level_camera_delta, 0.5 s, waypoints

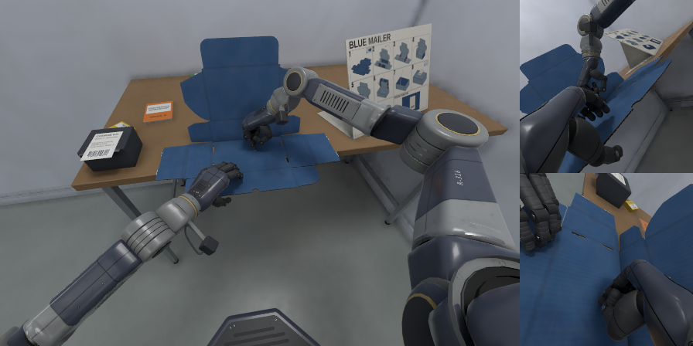R -14 422 500, 0 100 0, -97 0 23, 0, tips 21 44 81, 17 48 125, 6 44 74, -10 40 66, -22 39 60. L -74 437 341, 34 77 54, -40 64 -65, 57, tips 15 -11 124, 21 -83 126, 4 -83 125, -12 -84 121, -28 -85 109. Base. Head -8 48. Camera 1240, 0 74 67, 100 0 0

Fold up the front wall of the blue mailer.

R500517500500500500500t500500500i500501500m500500500r500500500l500500500 L504500513500500500501t500501500i500500500m500501500r500500500 B500500500 E501500
